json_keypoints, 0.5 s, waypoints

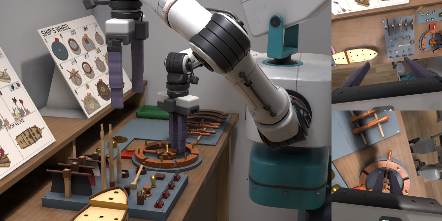R 370 -131 20, 0 0 -100, -87 50 0, 18. L 380 290 289, 0 0 -100, 0 -100 0, 128. Base. Camera 0 1392 584, 25 -93 -27, -97 -26 -1
{"right": {"points": [370.6, -130.8, 139.6, 386.6, -140.6, 19.6, 353.6, -121.6, 19.6]}, "left": {"points": [379.8, 289.9, 409.3, 379.9, 215.8, 289.4, 379.7, 363.8, 289.3]}, "base": [0.0, 0.0, 0.000]}

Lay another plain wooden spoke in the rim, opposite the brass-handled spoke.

{"right": {"points": [371.4, -131.3, 153.9, 387.0, -140.9, 33.7, 353.3, -121.6, 34.1]}, "left": {"points": [380.0, 289.4, 408.9, 380.0, 215.3, 288.9, 379.9, 363.3, 288.8]}}
